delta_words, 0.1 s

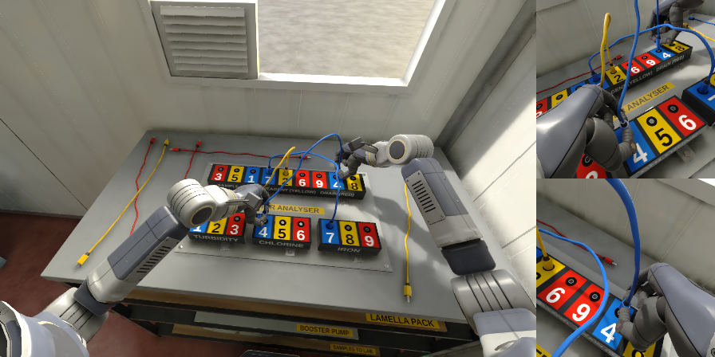R 211 520 510, -34 94 2, -8 -4 100, 2, tips 17 34 107, 19 57 109, 7 45 62, -10 43 55, -22 42 50. L -6 520 349, 42 90 -8, -27 5 -96, 2, tips 19 -34 107, 18 -57 109, 6 -45 63, -10 -43 56, -22 -42 51. Base. Camera 1386, 0 73 68, 100 0 0

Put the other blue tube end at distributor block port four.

R down 7 tipaway 0 close 2t503525481i506473476m500500500r500500500l500500500 L down 7 tipaway 0 close 1t503472478i507528477m500500500r500501500l501501500 B500500500
